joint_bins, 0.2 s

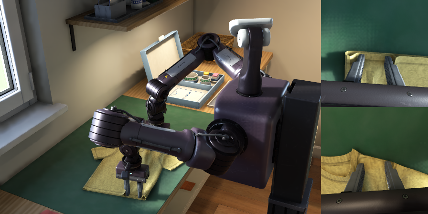R joints 111 33 -126 104 -62 11 57, 470 -161 16, 0 1 -100, -98 -20 0, 36. L joints 113 31 -127 116 -60 7 91, 412 134 15, 0 1 -100, 98 19 1, 36. Torso joints 646. Base. Camera -205 1085 954, 41 -79 -46, -89 -45 -2

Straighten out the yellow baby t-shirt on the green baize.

132 130 130 132 124 130 129 83 132 130 131 131 125 131 129 83 128 128 128 128
